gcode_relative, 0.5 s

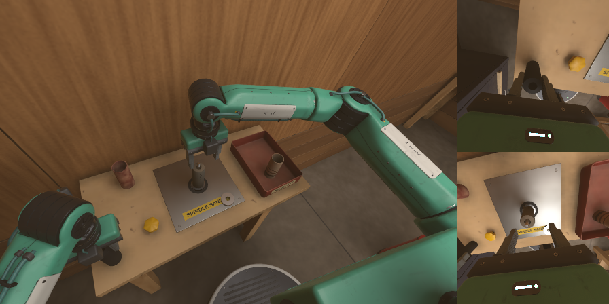R 502 197 154, 0 -1 -100, 20 -98 1, 68. L 343 470 81, 1 0 -100, 21 -98 0, 37. Base. Camera 161 296 638, 57 -28 -77, -29 -95 13

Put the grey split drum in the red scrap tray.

T1 G91 G1 X0.5 Y10.0 Z-54.1 A0.2 B-0.1 C0.4 S27.9
T2 G91 G1 X0.0 Y0.0 Z0.0 A0.0 B0.0 C0.0 S0.2
